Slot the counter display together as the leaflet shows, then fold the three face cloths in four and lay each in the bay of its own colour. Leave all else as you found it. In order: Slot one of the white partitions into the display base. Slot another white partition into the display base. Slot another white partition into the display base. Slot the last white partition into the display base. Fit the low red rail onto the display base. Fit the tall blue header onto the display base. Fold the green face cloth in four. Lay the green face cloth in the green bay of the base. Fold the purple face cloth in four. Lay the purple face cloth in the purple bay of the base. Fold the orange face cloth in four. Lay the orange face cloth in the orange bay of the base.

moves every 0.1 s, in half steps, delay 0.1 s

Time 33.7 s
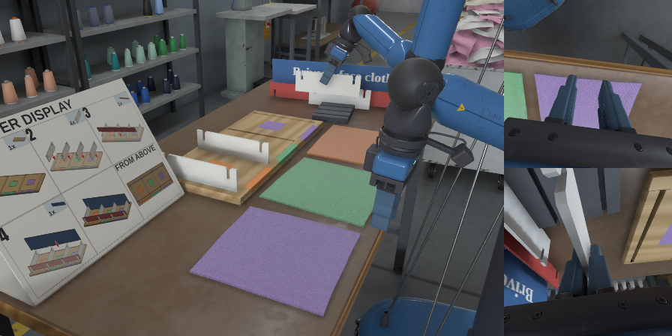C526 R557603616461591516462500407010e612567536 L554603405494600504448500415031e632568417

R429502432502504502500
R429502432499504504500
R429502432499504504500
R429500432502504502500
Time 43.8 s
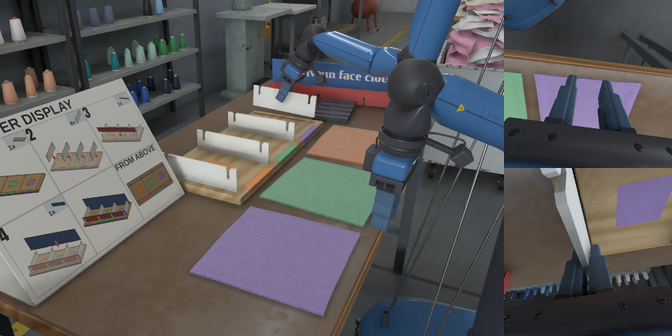C526 R523612603459588522454500411010e606566535 L554603405494600504448500415031e632568417

hold
R500516502
R497530504498500498500
R498526502
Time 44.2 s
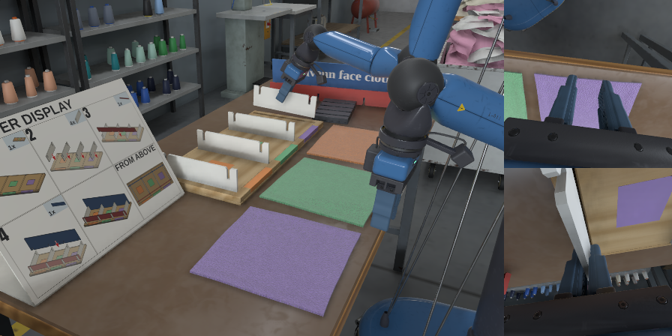C526 R523614603459589521454500411010e605566536 L554603405494600504448500415031e632568417

R500514500
R504508499
R508508497
R506510497
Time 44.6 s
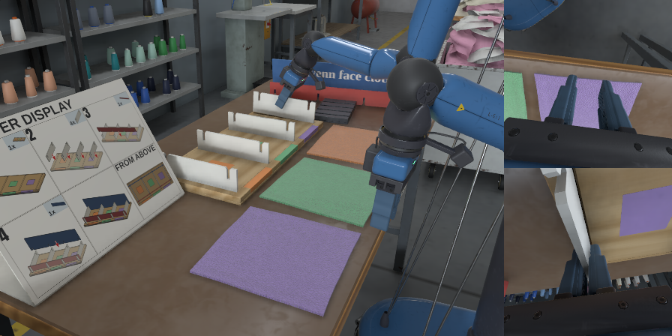C526 R524617603459589521453499412010e605566535 L554603405494600504448500415031e632568417

R502512498500498498500
R500516500497498494500
R498516502497500492500
R498510502
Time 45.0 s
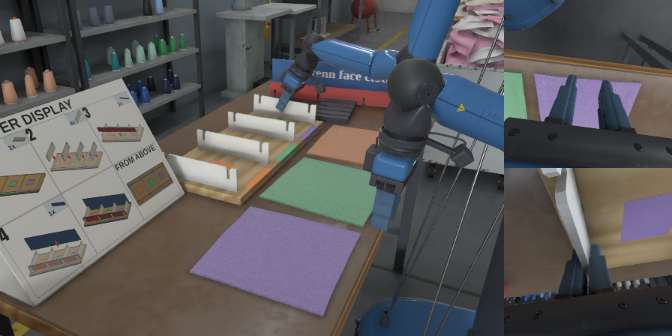C526 R523620603462590520454500411010e604566537 L554603405494600504448500415031e632568417

hold
hold
R502502500500500500520
hold
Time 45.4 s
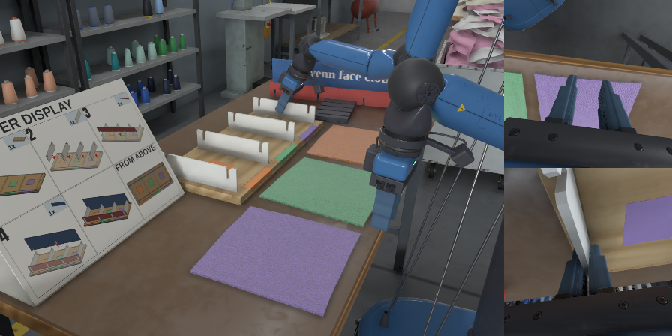C526 R523621603463591520453500411010e604566537 L554603405494600504448500415031e632568417

hold
hold
hold
hold
hold
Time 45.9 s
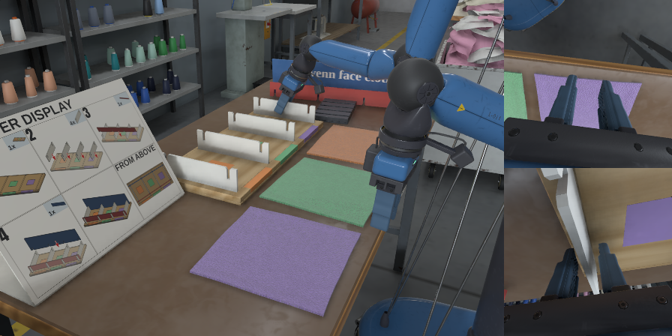C526 R523621603463591520454500411030e604566537 L554603405494600504448500415031e632568417

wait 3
R498456500
R503418505
R528428520500498498500
R555460540501496496500
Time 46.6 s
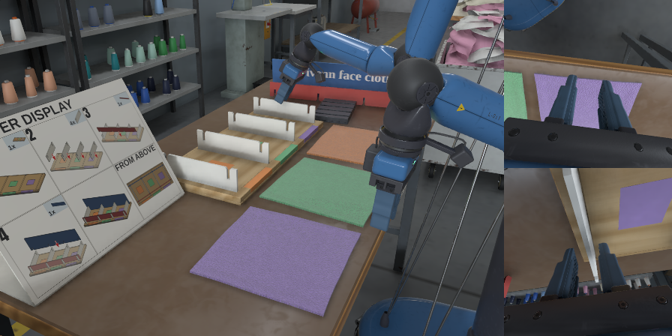C526 R526609605463591520454501411030e604566537 L554603405494600504448500415031e632568417

R570482552501496496500
R577496559501496496500
R581502560503494496500
R581502560503494494500
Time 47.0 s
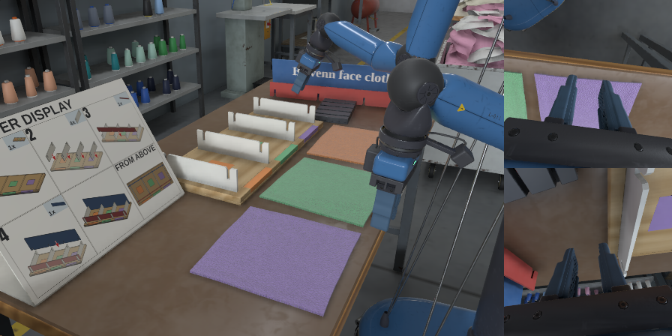C526 R542607617465592519458502409030e607566540 L554603405494600504448500415031e632568417

R581500558503496494500
R581500560503496494500
R581504558501496494500
R579502559501496494500
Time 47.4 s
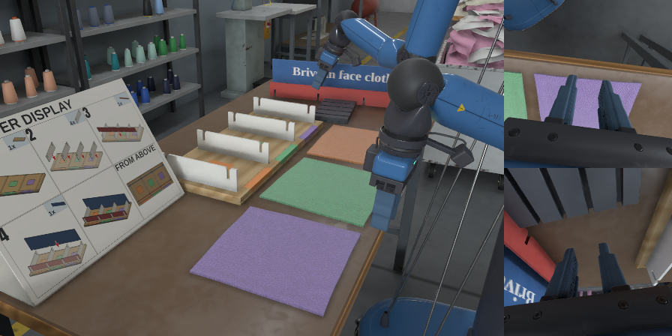C526 R560608630467593519461505408030e609565545 L554603405494600504448500415031e632568417

R579502559503496494500
R581502558503496494500
R581502558503496494500
R575500557503496496500
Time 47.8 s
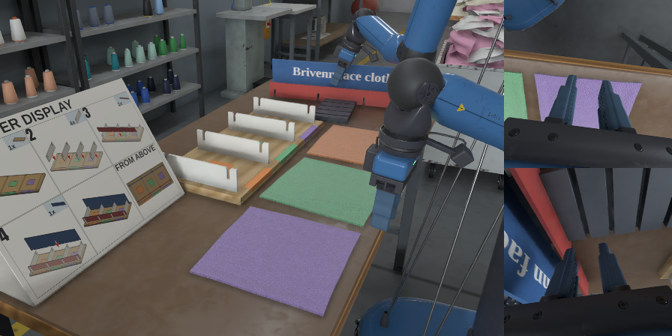C526 R578608643470593519465508407030e611562554 L554603405494600504448500415031e632568417

R547500541
R521500525500500498500
R506500517
R504498515
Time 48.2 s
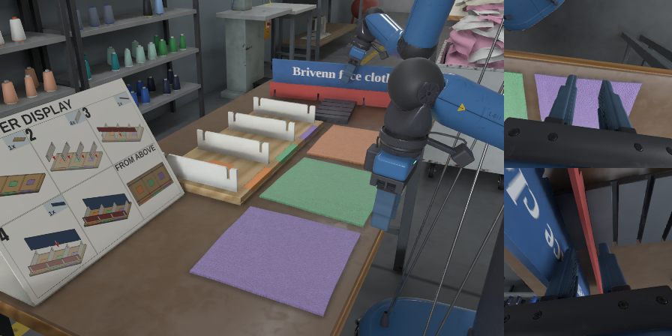C526 R585609650471594519466508406030e612560560 L554603405494600504448500415031e632568417

R506498517
R506500515
R505500509
R500500500
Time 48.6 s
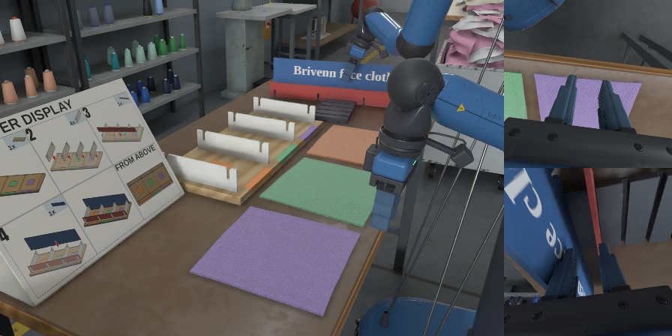C526 R586609653471594519466508406030e613559562 L554603405494600504448500415031e632568417

R493498481
R489498466
R491500475
hold
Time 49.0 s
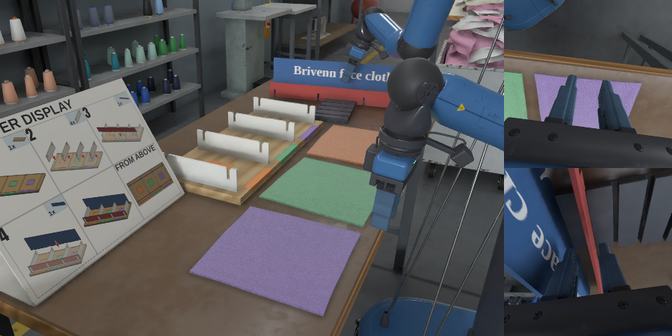C526 R584608648471594519466509406030e612561558 L554603405494600504448500415031e632568417

hold
R500500500
hold
hold
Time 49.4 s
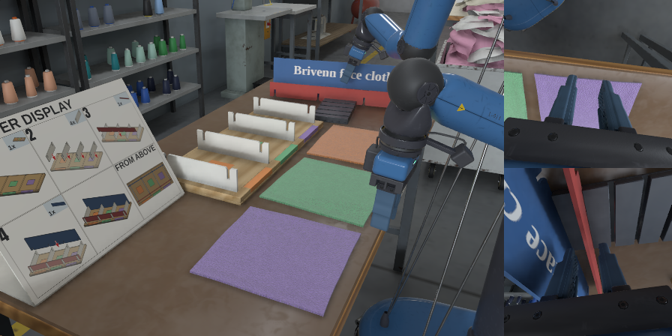C526 R584609648471594519466508406030e612561558 L554603405494600504448500415031e632568417

R491530505
R484560510
R482570512
R482564512
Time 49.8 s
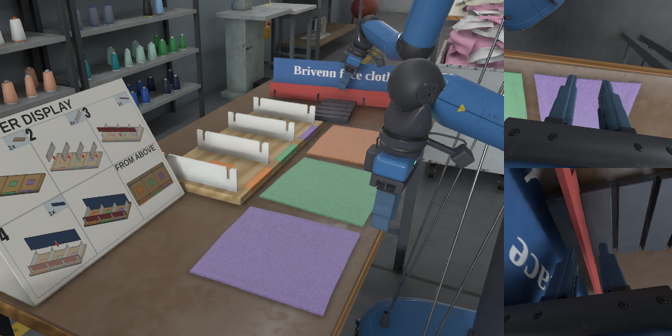C526 R581619650471594519466508406030e611560560 L554603405494600504448500415031e632568417

R489540507502500500500
R498512502
L500500498
R500498500500500500470
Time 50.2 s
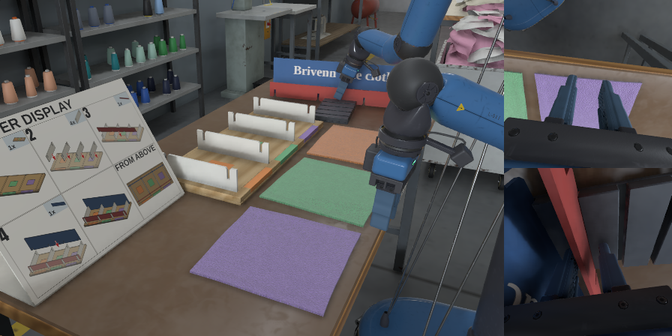C526 R580624651471594520466509406030e611560561 L554603405494600504448500415031e632568417

hold
R500500500
hold
hold
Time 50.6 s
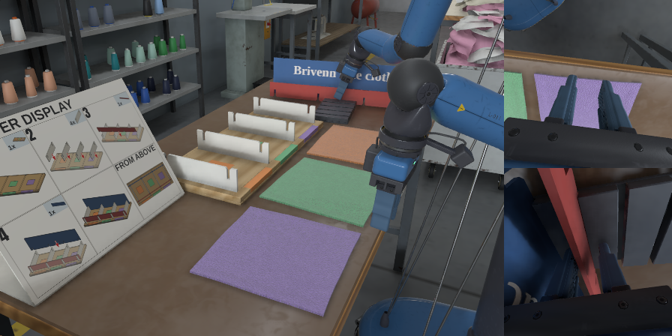C526 R580624651471594519466509406017e611559561 L554603405494600504448500415031e632568417

hold
hold
hold
R500498500
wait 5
R500496500
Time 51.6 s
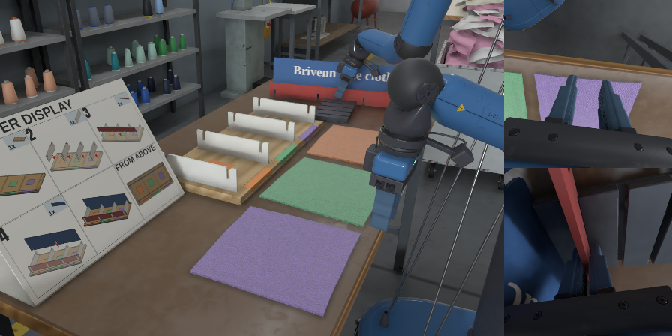C526 R580624651471594519466509406010e611559561 L554603405494600504448500415031e632568417

hold
hold
hold
R500476498
R499450494
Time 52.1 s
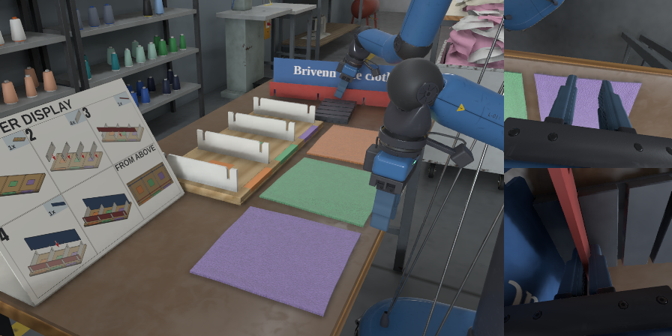C526 R580623651471594519466509406010e611560561 L554603405494600504448500415031e632568417

R496424487
R489412478500498500500
R474422456500490500500
R461440432498484502500
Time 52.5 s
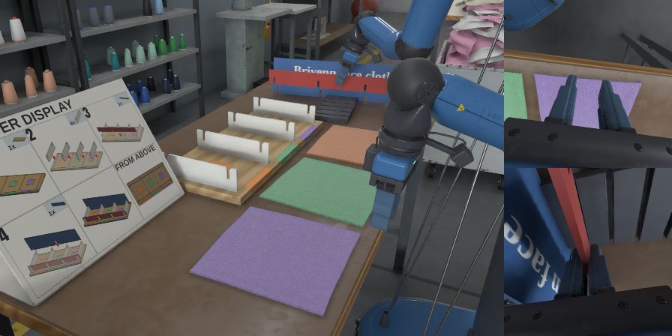C526 R578607647471594520467510406010e610561556 L554603405494600504448500415031e632568417

R453456419498482502500
R451468414498478500500
R450482410496470499500
R448492408496464499500
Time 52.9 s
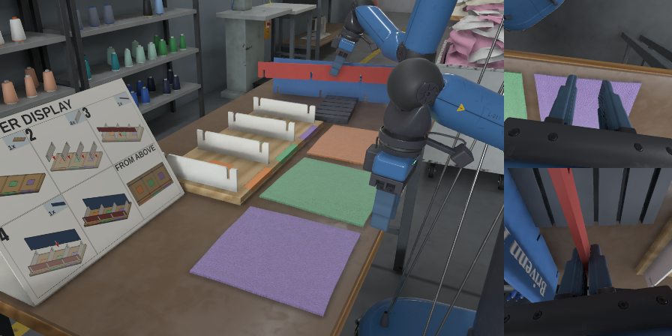C526 R568598629469594514482509402010e610564546 L554603405494600504448500415031e632568417

R448496406496462499500
R448498406496462499500
R448500406498462500500
R448500406498462500500
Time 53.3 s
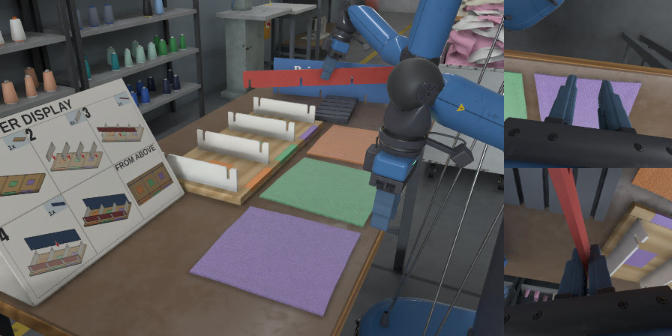C526 R557597609467594503511507401010e610566538 L554603405494600504448500415031e632568417

R448500406496462499500
R450500406496462499500
R450500406496464499500
R450500406496464501500
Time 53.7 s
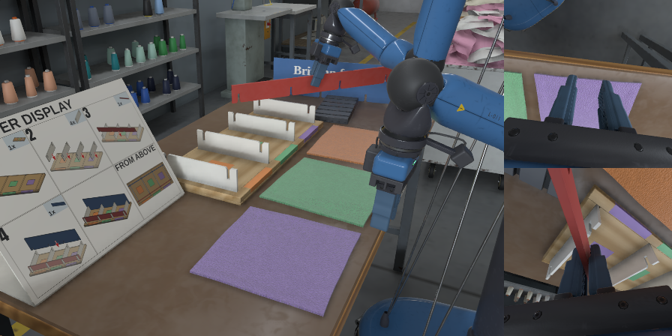C526 R545597588469595492538505408010e610567532 L554603405494600504448500415031e632568417

R450498408496462501500
R450498408496462499500
R450498406498462500500
R450500406498462500500
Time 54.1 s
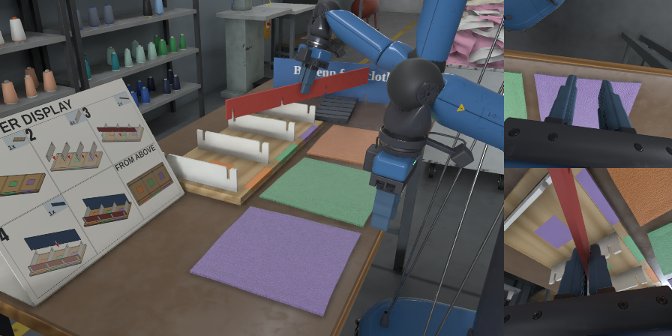C526 R534597568473595482563503422010e609567530 L554603405494600504448500415031e632568417

R450500408496462499500
R452500411496464499500
R456506413496470499500
R457512417496474501500
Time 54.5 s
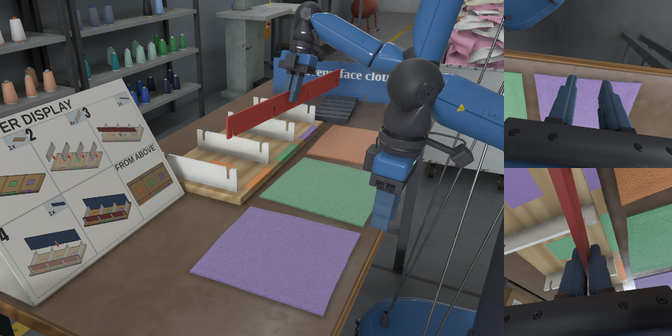C526 R524598548480595474582501442010e604566530 L554603405494600504448500415031e632568417

R458520424498480502500
R463522434498488500500
R477514460498494500500
R492504487
